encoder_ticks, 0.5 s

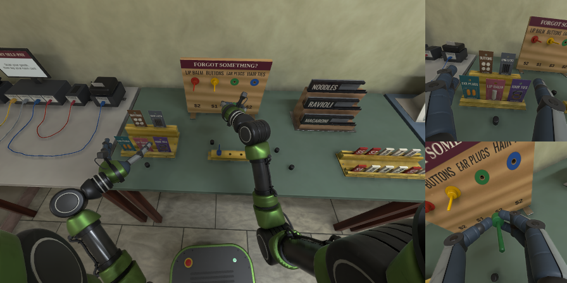R joints -11 8 123 21 -54 104, 662 -119 189, 87 -16 -47, -30 -92 -25, 9, tips 0 -14 144, 12 12 146, -12 13 146. L joints 38 -17 137 80 -88 38, 486 281 182, 98 -8 -17, -9 -100 0, 126, tips 0 75 145, 12 -74 147, -12 -74 147. Torso joints 506. Base. Head -3 54. Camera 105 -3 703, 59 -3 -81, -5 -100 0
1921,2135,3446,2289,1432,3231,9,0,-14,144,12,12,146,-12,13,146,2481,1859,3611,2959,1045,2475,126,0,75,145,12,-74,147,-12,-74,147,506,0,0,2048,2017,2660

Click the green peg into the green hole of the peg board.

1950,2148,3300,2546,1694,2829,0,0,14,128,12,-12,134,-12,-12,134,2481,1859,3611,2959,1045,2475,126,0,75,145,12,-74,147,-12,-74,147,506,0,0,2048,2017,2660
